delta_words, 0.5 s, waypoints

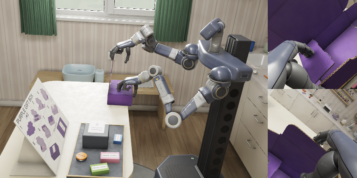R -43 648 1781, -24 97 -4, -96 -25 -15, 70, tips 15 5 124, 24 90 126, 6 90 125, -10 40 66, -21 39 60. L 17 828 1698, -24 97 6, 95 25 -21, 83, tips 15 2 125, 23 -95 126, 7 -96 125, -10 -40 66, -22 -40 59. Base. Camera 1747, 3 43 90, 100 -7 0

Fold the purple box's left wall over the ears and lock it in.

R left 1 tipaway 0 close 1t500500500i500500500m500500501r500500500l500500500 L left 1 down 5 away 2 tipnear 2 cw 1 tipright 5 close 1t500499500i501500500m500500500r500500500l500500500 B500500500
